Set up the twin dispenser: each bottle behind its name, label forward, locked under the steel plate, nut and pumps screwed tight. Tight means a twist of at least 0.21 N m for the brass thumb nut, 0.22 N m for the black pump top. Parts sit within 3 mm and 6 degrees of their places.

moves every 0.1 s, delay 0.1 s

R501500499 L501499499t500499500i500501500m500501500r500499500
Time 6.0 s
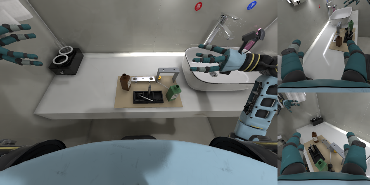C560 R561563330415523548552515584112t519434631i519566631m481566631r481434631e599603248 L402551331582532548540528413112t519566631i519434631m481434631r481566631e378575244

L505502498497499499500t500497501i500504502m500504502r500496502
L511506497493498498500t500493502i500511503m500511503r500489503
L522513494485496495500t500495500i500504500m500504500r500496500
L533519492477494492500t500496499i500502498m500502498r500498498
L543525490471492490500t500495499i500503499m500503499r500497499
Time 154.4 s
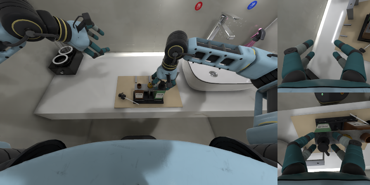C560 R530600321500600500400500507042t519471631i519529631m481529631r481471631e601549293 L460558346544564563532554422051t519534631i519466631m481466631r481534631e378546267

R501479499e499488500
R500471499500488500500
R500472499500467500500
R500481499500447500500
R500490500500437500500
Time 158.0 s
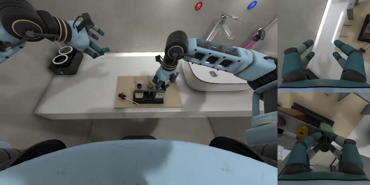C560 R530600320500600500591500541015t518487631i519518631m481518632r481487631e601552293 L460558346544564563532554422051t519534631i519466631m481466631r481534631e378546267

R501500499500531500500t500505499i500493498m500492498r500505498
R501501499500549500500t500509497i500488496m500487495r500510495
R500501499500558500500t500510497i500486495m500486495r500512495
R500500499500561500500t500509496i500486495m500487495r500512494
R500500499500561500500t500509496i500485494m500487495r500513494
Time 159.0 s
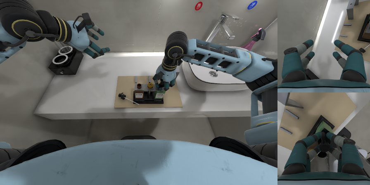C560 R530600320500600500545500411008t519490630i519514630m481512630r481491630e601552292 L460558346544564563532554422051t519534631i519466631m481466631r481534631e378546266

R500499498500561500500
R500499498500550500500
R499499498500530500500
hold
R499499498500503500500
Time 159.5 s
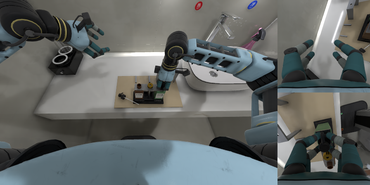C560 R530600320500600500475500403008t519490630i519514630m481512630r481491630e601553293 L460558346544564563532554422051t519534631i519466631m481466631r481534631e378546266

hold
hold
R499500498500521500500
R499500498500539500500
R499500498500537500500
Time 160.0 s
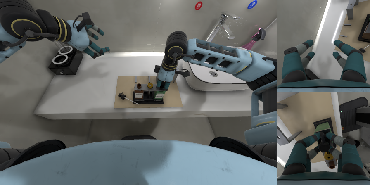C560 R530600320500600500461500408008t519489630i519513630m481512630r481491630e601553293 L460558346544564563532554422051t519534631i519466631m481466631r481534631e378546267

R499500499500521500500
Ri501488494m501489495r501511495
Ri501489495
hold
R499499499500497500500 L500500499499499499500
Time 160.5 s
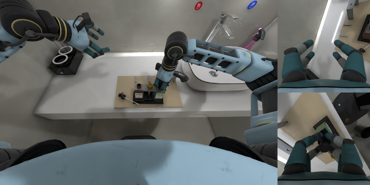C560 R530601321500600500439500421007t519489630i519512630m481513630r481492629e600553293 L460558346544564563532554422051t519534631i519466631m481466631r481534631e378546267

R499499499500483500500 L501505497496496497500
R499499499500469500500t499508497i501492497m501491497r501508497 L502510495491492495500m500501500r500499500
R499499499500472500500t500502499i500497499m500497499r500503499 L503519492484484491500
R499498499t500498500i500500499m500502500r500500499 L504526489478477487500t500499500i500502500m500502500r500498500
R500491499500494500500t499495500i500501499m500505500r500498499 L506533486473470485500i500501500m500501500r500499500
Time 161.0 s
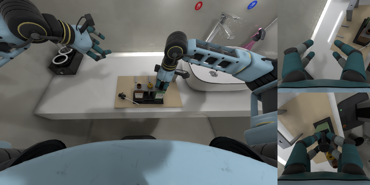C560 R530600320501600500465500406010t520490630i519515630m481511630r481489630e600553293 L461564344540571558550537421051t519534631i519467631m481467631r481533631e379547269

R500481499t499493500i500503499m500507500r500497499 L507537485470466485500i500502500m500502500r500498500
R500467499501499500500t499482500i500514500m500518501r500484500 L508539485470463486500i500501500m500501500r500499500e509503518
R501456500502500501500t499490501i500509501m500510501r500489501 L508540485471461487500t500499500i500502500m500502500r500498500
R505447501509500503500t499490501i500510501m500511501r500487501 L508540484472459488500i500501500m500501500r500499500
R511442504516500506500t500495500r500492500 L508540484473458490500i500501500m500501500r500499500
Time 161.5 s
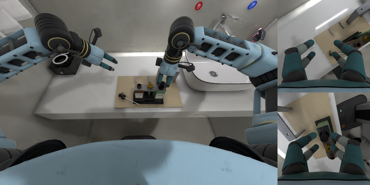C560 R530586321499600504467503406037t519474631i519526631m481526631r481476631e601547293 L464582337529586542589491456048t519532631i519468631m481468631r481532631e383549276

R518441508522500508500m500504500r500494500 L508540484474457492500t500499500
R525444512525501509500t500497500i500503500m500503500r500496500 L508539484476456494500
R532450517527504511500 L508540485477455496500
R538457520528508513500t500498500i500503500m500502500r500497500 L508540485478454498500
R541467522526514517500 L508540485480453500500
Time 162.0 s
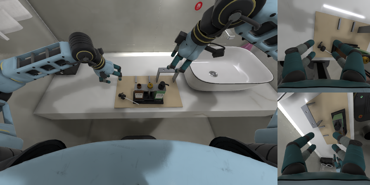C560 R543560329484588545458535416047t519468631i519531631m481531631r481469631e614542279 L467602329514597520591480535047t519532631i519469631m481469631r481531631e390555284

R542475523524520521500t500498500i500502500m500502500 L508540485482453501500
R543483525520523526500t500499500 L507537486484455503500e520515515
R544489526517525529500 L506534487486459504500e520512514
R545497527508527531500 L505527489489467505500
R544503527499529532500 L503519492493476504500
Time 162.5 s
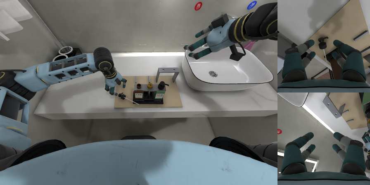C560 R560555340476566571422530445049t519467631i519532631m481533631r481468631e625545253 L469617324502600503556496583047t519532631i519469631m481469631r481531631e398562291

R534507521493525528500 L501511495496487502500
R521509514493520522500
R509507506496512512500 L499501499500499500500
hold
R500500499
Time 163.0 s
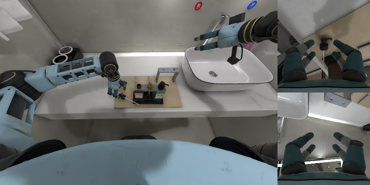C560 R570557347476564573405501468050t519467631i519532631m481533631r481468631e626546248 L470620323500600500546500589047t519532631i519469631m481469631r481531631e400563291

R499499499500500500500
hold
R499499499
hold
hold
R499499498
hold
hold
R499499499
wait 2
L499505499
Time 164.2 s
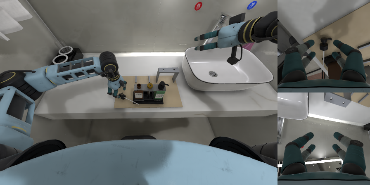C560 R570557346476564572405500468050t519467631i519532631m481533631r481468631e626546248 L470620323500600500546500589047t519532631i519469631m481469631r481531631e400563291

L499511499
L499518499
L499521500
L499521500
L499519499
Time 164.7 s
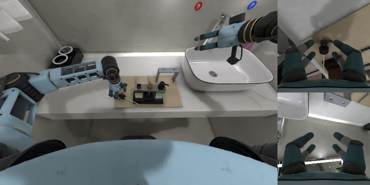C560 R570557346476564572405500468050t519467631i519532631m481533631r481468631e626546248 L469627323500600500546500589047t519532631i519469631m481469631r481531631e400566291

L500516499
L500513499t500495500i500505500m500505500r500495500
L500508499
Lt500495500i500505500m500505500r500494500
Lt500495500i500505500m500505500r500494500
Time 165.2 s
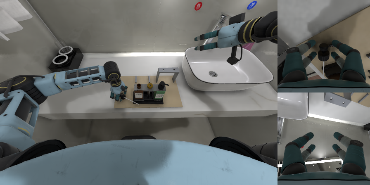C560 R570557346476564572405500468050t519467631i519532631m481533631r481468631e626546248 L470632323500600500546500589038t519527631i519473631m481473631r481527631e401568290

Lt500495500i500505500m500505500r500494500
Lt500495500i500505500m500505500r500494500
Lt500495500i500505500m500505500r500497500
Lt500495500i500505500m500500499r500499500
Lt500495500i500505500m500500499
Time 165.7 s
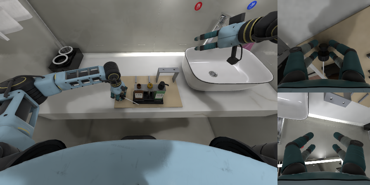C560 R570557346476564572405500468050t519467631i519532631m481533631r481468631e626546248 L470632323500600500546500589023t519519631i519480631m481476632r481523632e401568290

Lt500495500i500505500r500499499
Lt500495500i500505500
Lt500495500i500505500m500500501
Lt500495500i500505500m500500501
Lt500495500i500505500
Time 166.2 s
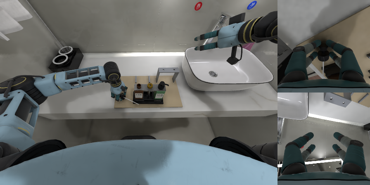C560 R570557346475564572405500468050t519467631i519532631m481533631r481468631e626546248 L470632323500600500546500589007t519510631i519488631m481475632r481523631e401568290

Lt500495500i500506500
Lt500495500i500506500m500501499
L499498499t500496500i500506500
L499491499t500498499i500504498m500507499r500495499
L499483499500501499500t500496497i500507496m500510498r500492498
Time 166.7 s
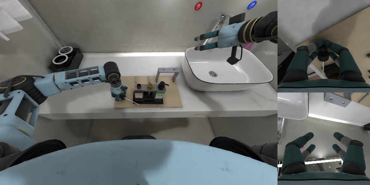C560 R570557346475564572405500468050t519467631i519532631m481533631r481468631e626546248 L470632323500600500546500589000t519506632i519493632m481476631r481523631e401568290

L502474499501508495500r500492498
L505469499502516490500
L508466498504526485500m500509497r500491497
L510466498506533480500t500495498i500508496m500511497r500489497
L512466498509537478500t500494497i500509495m500512496r500488496
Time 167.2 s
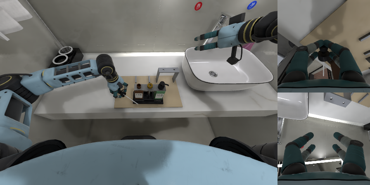C560 R570557346475564572405500468050t519467631i519532631m481533631r481468631e626546248 L473619323516599502568487572000t519506630i519494631m481478631r481522631e395564287

L512467498511539477500t500493497i500511495m500514496r500486496
L513467498514538477500t500492496i500512494m500515495r500485495
L513467498517537477500t500491496i500514493m500517494r500483494
L513467498520535477500
L513467498523534477500
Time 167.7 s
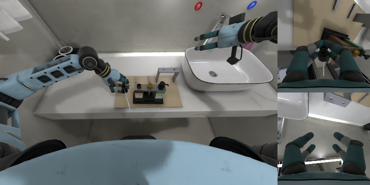C560 R570557346475564572405500468050t519467631i519532631m481533631r481468631e626546248 L480602322553585503584447513000t519505630i519494630m481478631r481522631e387562279

L513468498525532477500t500492496
L513468499527530477500
L513468499530528477500
L513468498532526477500
L514468498534524477500
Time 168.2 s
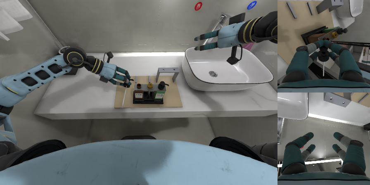C560 R570557347475564572405500468050t519467631i519532631m481533631r481468631e626546248 L486589322578562505558431458000t519505630i519494630m481478631r481522631e383564272

L514468498535522477500
L514468498537519477500
L514468498538516477500e502518492
L515468498539513478500e505522494
L515469498539511478500e510526497
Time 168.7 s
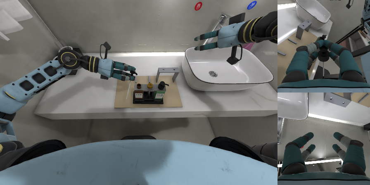C560 R570557347475564572405500468050t519467631i519532631m481533631r481468631e626546248 L493574321595529506519456412000t519505630i519494630m481478631r481522631e383571269

L514470498538508479500
L513474499535505480500
L509486499526502485500
L506498499516501490500
L502504499
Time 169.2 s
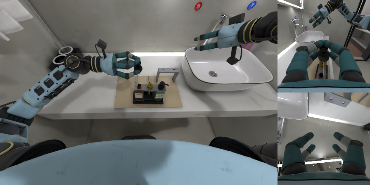C560 R570558347475564572405500468050t519467631i519532631m481533631r481468631e626546248 L498565321600501506506499400000t519505630i519494630m481478631r481522631e389583267

Lt500493497i500511495m500514496r500486496
Lt500497499i500507497m500509498r500491498
Lt500498499i500505498m500507498r500493498
Lr500492498
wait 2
L500503499501500501500
L501508500
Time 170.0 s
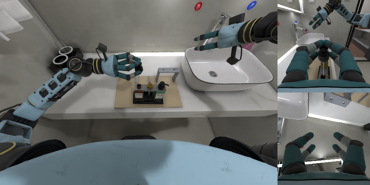C560 R570557347476564572405500468050t519467631i519532631m481533631r481468631e626546248 L498566321600500506506500400000t519506630i519493630m481478631r481522631e389584267

L501518500501500502500
L501527499
L500536499
L499542499500500500500
L499543499
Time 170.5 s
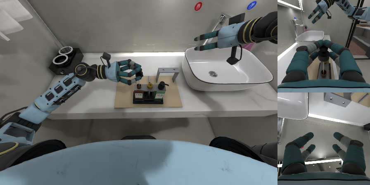C560 R570557347476564572405500468050t519467631i519532631m481533631r481468631e626546248 L499578321600502505505500400000t519506630i519493630m481478631r481522631e391589263

L500540499e512521486
L500533499t500496498i500507496m500509497r500490497e512519488
L500525499i500506497r500491497e511516490
L500515498t500497499i500505498m500508498r500492498e507509494
L499507499
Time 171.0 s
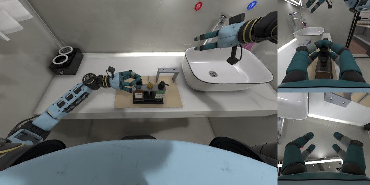C560 R570557347476564572405500468050t519467631i519532631m481533631r481468631e626546248 L499592321600501506505500400000t519506630i519493630m481478631r481522631e396597258

hold
hold
hold
L499502498
L499506498500500501500
L499509498
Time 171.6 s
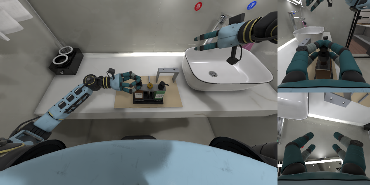C560 R570557347476564572405500468050t519467631i519532631m481533631r481468631e626546248 L498593321600502506506500400000t519506630i519493630m481477631r481522631e396597258

L499510499e505506497
Le505506497
L500503499
hold
hold
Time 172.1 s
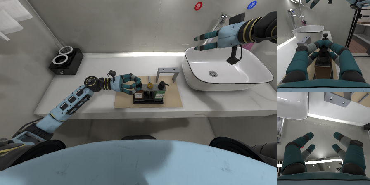C560 R570557347476564572405500468050t519467631i519532631m481533631r481468631e626546248 L499596321600503506506500400000t519506630i519493630m481477631r481522631e398599257

hold
Lm500508498
Lt500504500i500498499m500504499r500496499
Lt500516501i500485501m500497500r500503500
Lt500522501i500477501m500492500r500508500
Lt500520500i500479501m500492500r500509500
hold
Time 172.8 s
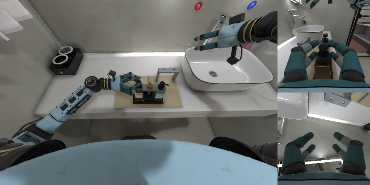C560 R570557347476564572405500468050t519467631i519532631m481533631r481468631e626546248 L499596321600503506506500400036t519527631i519475631m481471631r481528631e398599257

Lr500503500
Lt500501500m500499500
L498500499
L490499499
L482499498499500501500e493497492
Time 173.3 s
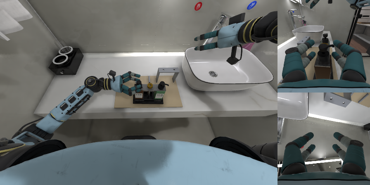C560 R570557347475564572405500468050t519467631i519532631m481533631r481468631e626546248 L497596321600503506506500400046t519531631i519469631m481469631r481531631e397598256

L481497498490499506500e486488496
L485496498480498512500t500499500i500502500m500501500r500498500e480477506
L494494499470495517500i500501500r500499500e476467518
L500494500463493520500i500502500r500498500
L503493500461489522500i500501500r500499500
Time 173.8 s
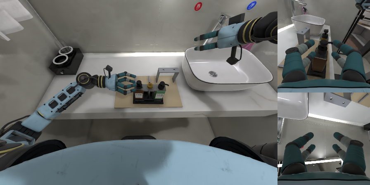C560 R570557347476564572405500468050t519467631i519532631m481533631r481468631e626546248 L493595321596526506515465407044t519530631i519470631m481470631r481530631e389588260

L504493500460486523500t500499500i500502500m500501500r500498500
L504493499461483524500i500500499r500500499
L504493499462480524500i500502500m500502500r500498500
L504493500464477524500i500499500m500501500r500501500
L505492500467474524500t500499500i500501500m500501500r500499500
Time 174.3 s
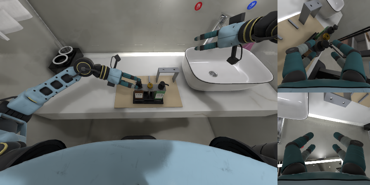C560 R570557347476564572405501468050t519467631i519532631m481533631r481468631e626546248 L495593321578562505555434449042t519529631i519471631m481471631r481529631e389575275

L506493500469472524500i500499500r500501500
L506493500471470524500i500502500m500502500r500499500
L506493500473467524500i500501500m500501500r500500501
L506493500476465524500r500499500
L506493499479464524500i500499500m500499500r500501500
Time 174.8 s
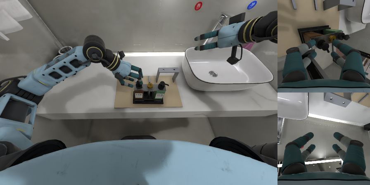C560 R570557346476564572405501468050t519467631i519532631m481533631r481468631e626546248 L497591321548587503587452511040t519529631i519472631m481472631r481528631e401567291

L506493499482463524500r500500499
L506494499485462525500r500501500
L506495499488461525500r500499500
L507496499491461524500r500500501e544472520
L506500499494464522500e538465515
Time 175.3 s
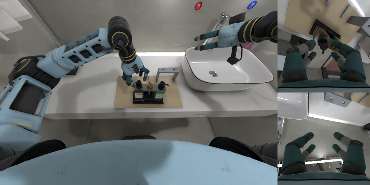C560 R570557346476564572405500468050t519467631i519532631m481533631r481468631e626546248 L499589321511599501574491567041t519528631i519471631m481471631r481529631e419556303

L504512499497475516500e525471509
L501525499499486509500t500495500i500505500m500505500r500494500e510488503
L499529499
L498524499t500495500i500505500m500505500r500494499
L499514499t500495500i500505500m500505500r500494499
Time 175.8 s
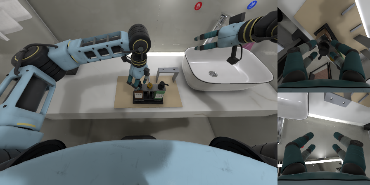C560 R569557346476564572405500468050t519467631i519532631m481533631r481468631e626546248 L500598321500600500562501579032t519524631i519476631m481476631r481524631e425551305

Lt500495500i500505500m500505500r500494500
L499501499t500495500i500505500m500505500r500495500
L499500499t500495500i500505500m500505500r500495500
Lt500495500i500505500m500505500r500495500
Lt500495500i500505500m500505500r500495500
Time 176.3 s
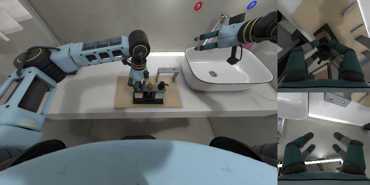C560 R570557346475564572405500468050t519467631i519532631m481533631r481468631e626546248 L500600321500600500562500579015t519515631i519483631m481483631r481516631e425552305

Lt500495500i500505500m500505500r500499500
Lt500495500i500505500m500499500
Lt500495500i500505500m500499500
Lt500494500i500506500
Lt500494500i500506500
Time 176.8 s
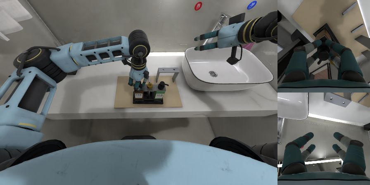C560 R570557346475564572405500468050t519467631i519532631m481533631r481468631e626546248 L500600321500600500562500579006t519510632i519488632m481483631r481516631e425552305

Lt500494499i500507499
Lt500497498i500504498m500503499r500497499
Lt499494497i500509496m500509497r500491497
Lt499490495i500515492m500515494r500485494
L499499499500504500500t499491496i500513494m500512495r500487495
L499499499500523500500
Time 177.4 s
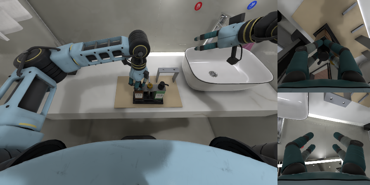C560 R570557346475564572405500468050t519467631i519532631m481533631r481468631e626546248 L500600321500600500562500578000t519506631i519491631m481485631r481515631e425552304

L499500498500544500500
L499500498500560500500m500511496
L499500498500566500500i500513494m500513495r500486495
L499500498500567500500t499491496i500515493m500514495r500485494
L499500498500567500500t499490495i500516492m500516494r500483493
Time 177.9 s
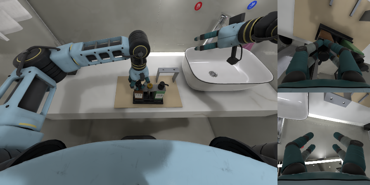C560 R570557346475564572405500468050t519467631i519532631m481533631r481468631e626546248 L500600321500600500600500506000t519506631i519492631m481486630r481515631e425551304

L498500498500567500500
L498500498500568500500
L498500499500568500500
L498500499500568500500
L498500499500567500500
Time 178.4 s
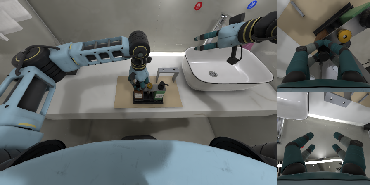C560 R569557346475564572405500468050t519467631i519532631m481533631r481468631e626545248 L500600321500600500564500424000t520505630i519492631m481487630r481514631e425551305

L498500499499567500500
L498500499499567500500
L497500499500568500500
L497500499500568500500
L497500500500567500500
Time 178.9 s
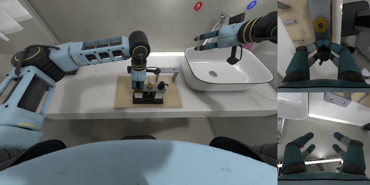C560 R569557346475564572405500468050t519467631i519532631m481533631r481468631e626546248 L500600321500600500467500406000t520505630i519492631m481487630r481514631e424550305

L497500500500567500500
L497500500500563500500
L497499500500544500500
L498499500500523501500
hold
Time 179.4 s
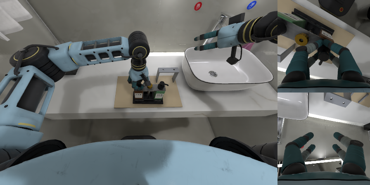C560 R569557347475564572405500468050t519467631i519532631m481533631r481468631e626546248 L500600321500600500406500467000t520505630i519492631m481487631r481514631e424550305

hold
hold
Lt499491496m500514494
Lt499499498i500507496m500507496r500491496
Lt499513500i500492499m500495499r500504499
Lt499521501i500482500m500486500r500513500
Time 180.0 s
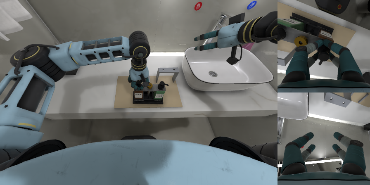C560 R569557346475564572405500468050t519467631i519532631m481533631r481468631e626546248 L500600321500600500405500469002t520508630i519490630m481485630r481515631e425550305

Lt499522501i500480500m500485501r500515500
Li500484500m500488501
Lt500505500i500493500m500495500r500505500
Li500499500m500499500
L499498499t500499500
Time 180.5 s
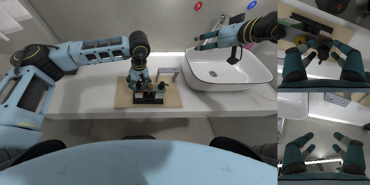C560 R570557346475564572405500468050t519467631i519532631m481533631r481468631e626546248 L500600321500600500405500468043t519529631i519471631m481471631r481529631e425550305

L499488499
L499476499
L499471499
L499474499500496500500
L499483499500476500500
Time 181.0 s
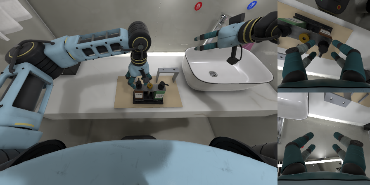C560 R570557346475564572405500468050t519467631i519532631m481533631r481468631e626546248 L500592321500600500406500467041t519529631i519471631m481472631r481529631e425546305

L499492499500454500500
L499498499500439500500
L499499499500434499500
L499500499500432499500
L499499499501432500500
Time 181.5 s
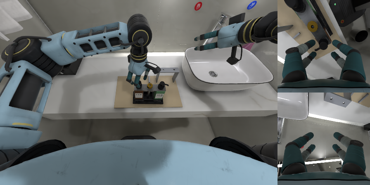C560 R570557346475564572405500468050t519467631i519532631m481533631r481468631e626546248 L500590321500600500472500404041t519529631i519472631m481472631r481529631e425545305

L499500499501432500500
L499499499500432500500
L499500499500432500500
L499499499500432500500
L499500498501432500500
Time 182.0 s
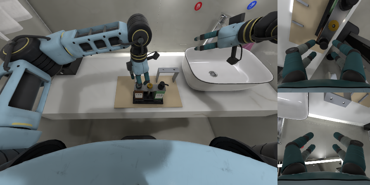C560 R570557346476564572405500468050t519467631i519532631m481533631r481468631e626546248 L500590321500600500562500421041t519529631i519472631m481472631r481529631e426544305

L499499498501432500500
L499499499501432500500
L499499499500432500500
L499499499500432500500
L499500499500432500500e501495500
